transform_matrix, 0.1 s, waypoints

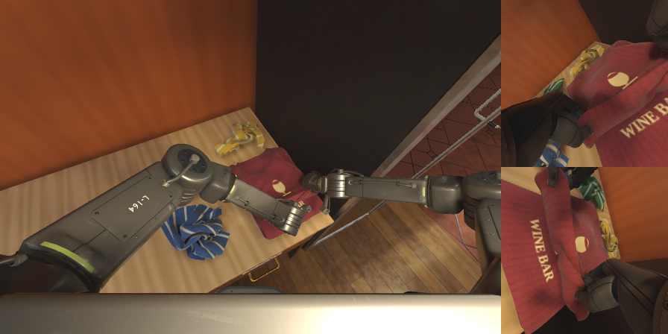R 491 -235 892, 17 -36 -92, 64 75 -17, 0, tips 17 38 102, 18 53 107, 4 48 105, -10 42 103, -23 43 92. L 403 -62 892, 0 -1 -100, -85 -53 1, 2, tips 14 -36 102, 19 -51 106, 5 -50 106, -10 -44 102, -24 -44 92. Base. Head 0 56. Camera 126 -2 1591, 56 0 -83, 0 -100 0
right matrix: -0.751 0.637 0.174 0.491 0.554 0.751 -0.358 -0.235 -0.359 -0.172 -0.917 0.892; gripper: 0.000; thumb: 0.017 0.038 0.102; index: 0.018 0.053 0.107; middle: 0.004 0.048 0.105; ring: -0.010 0.042 0.103; little: -0.023 0.043 0.092
left matrix: 0.526 -0.851 -0.004 0.403 -0.851 -0.526 -0.011 -0.062 0.007 0.009 -1.000 0.892; gripper: 0.002; thumb: 0.014 -0.036 0.102; index: 0.019 -0.051 0.106; middle: 0.005 -0.050 0.106; ring: -0.010 -0.044 0.102; little: -0.024 -0.044 0.092
base: 0.000 0.000 0.000
head: 0.001 0.979

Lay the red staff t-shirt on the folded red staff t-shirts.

right matrix: -0.751 0.637 0.174 0.501 0.554 0.751 -0.359 -0.224 -0.359 -0.174 -0.917 0.892; thumb: 0.019 0.072 0.078; index: 0.016 0.024 0.093; middle: 0.005 0.036 0.099
left matrix: 0.527 -0.850 -0.004 0.412 -0.850 -0.526 -0.012 -0.050 0.007 0.010 -1.000 0.892; gripper: 0.000; thumb: 0.020 -0.070 0.078; index: 0.016 -0.025 0.093; middle: 0.004 -0.036 0.098; ring: -0.010 -0.038 0.099; little: -0.023 -0.045 0.092
base: -0.009 -0.011 0.000
head: 0.001 0.975
